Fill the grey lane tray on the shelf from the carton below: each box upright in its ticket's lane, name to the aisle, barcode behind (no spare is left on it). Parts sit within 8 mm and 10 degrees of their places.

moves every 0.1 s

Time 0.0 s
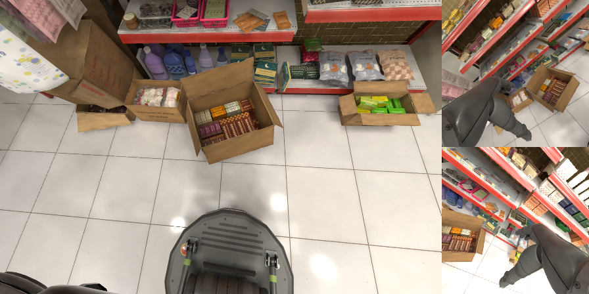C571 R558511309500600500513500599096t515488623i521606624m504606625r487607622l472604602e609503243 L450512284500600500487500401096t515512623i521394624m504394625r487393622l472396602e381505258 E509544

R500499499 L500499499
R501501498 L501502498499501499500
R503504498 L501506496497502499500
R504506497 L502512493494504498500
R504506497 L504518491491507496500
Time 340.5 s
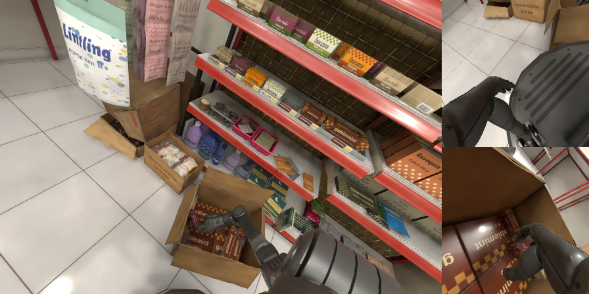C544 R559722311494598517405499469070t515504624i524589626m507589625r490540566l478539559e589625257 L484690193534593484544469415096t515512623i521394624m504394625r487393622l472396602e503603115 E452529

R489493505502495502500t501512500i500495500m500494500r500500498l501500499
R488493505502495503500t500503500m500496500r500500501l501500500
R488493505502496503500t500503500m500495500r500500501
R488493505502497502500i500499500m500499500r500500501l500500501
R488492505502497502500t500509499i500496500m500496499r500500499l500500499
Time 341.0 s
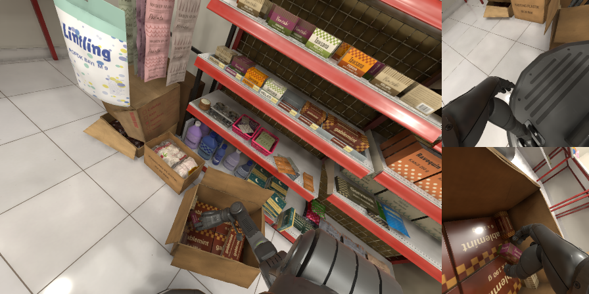C544 R553719314488597520408496462057t515512624i524584626m506583625r490540566l479539559e588625258 L484690193534593484544469415096t515512623i521394624m504394625r487393622l472396602e503603115 E452529

R488492504502497502500t500501500i500498500m500498500r499500500l500500501
R488492504502498502500t500504500i500495500m500495500r499500500l500500501
R487492505503498501500i500495500m500496501r500500501l500500501
R487493505503498501500i500495500m500496500
R488496504503497501500t500505500r501500499l500500499
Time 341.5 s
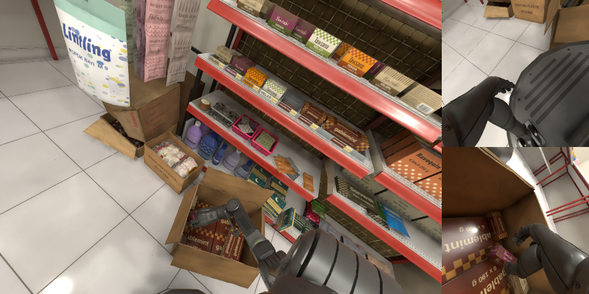C544 R546715317484596524410496458046t515517624i524578626m506577625r490540566l479539560e587626258 L484690193534593484544469415096t515512623i521394624m504394625r487393622l472396602e503603115 E452529

R491500503502498501500t501515498i499493499m500493498r500500497l501500497
R494501502t500502500i500498500m500498500r500500499l501500500
R497500501501499500500t500496500i501500500m500501500r500500501l500500501
Ri501503500
R500498500500500500500
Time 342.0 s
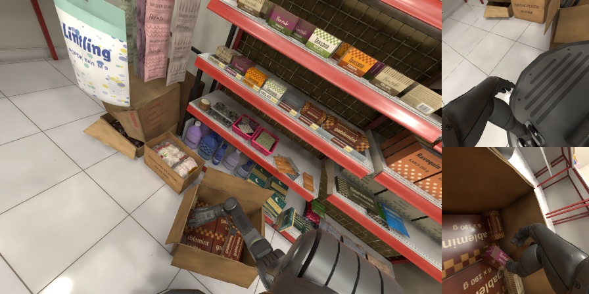C544 R544715318483595525411496455041t515519624i524575625m506575625r490540566l479539560e586626259 L484690193534593484544469415096t515512623i521394624m504394625r487393622l472396602e503603115 E452529

hold
hold
R501505499501500499500
R502511498501499499500
R503518498502499498500
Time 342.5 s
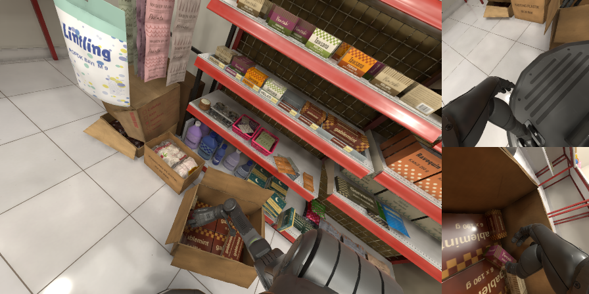C544 R544718318484595526411497455044t515518624i524576625m506576625r490540566l478539560e585626259 L484690193534593484544469415096t515512623i521394624m504394625r487393622l472396602e503603115 E452529

R503521498502499497500
R502521498
R501519499
R500514500
R499509500
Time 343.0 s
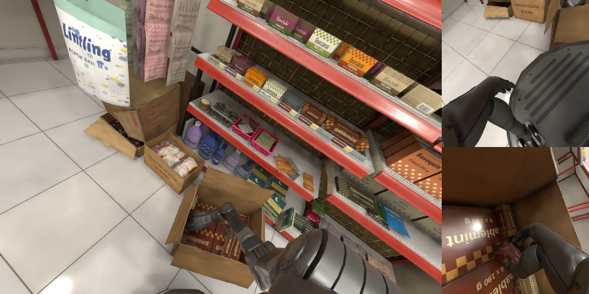C544 R545728317486595527411500454044t515517624i524576625m506576625r490540566l478539560e579628264 L484690193534593484544469415096t515512623i521394624m504394625r487393622l472396602e503603115 E452529

R500505500
R500503500
hold
R500500500
hold
Rt500501500
Rt501510499i499496500m500496500r500500499l501500499
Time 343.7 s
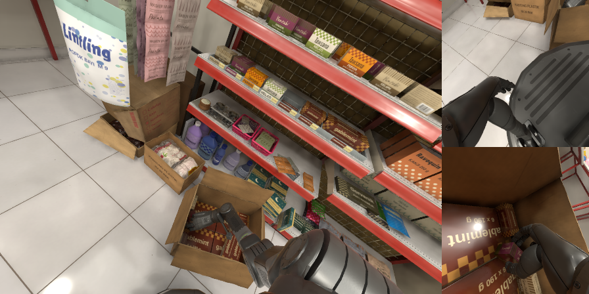C544 R545730317486595527411500454044t515518624i524576625m506576625r490540566l478539560e577628266 L484690193534593484544469415096t515512623i521394624m504394625r487393622l472396602e503603115 E452529

Rt500503500i500498500m500498500r499500500l501500500
Rt500506500i499497500m500497500r500500499
Rt501517496i499491499m500491498r500500498l500500498
Rt500502500i500499500m500499500r501500500l500500499
Rt501509498i500495499m500495499r500500499l500500498
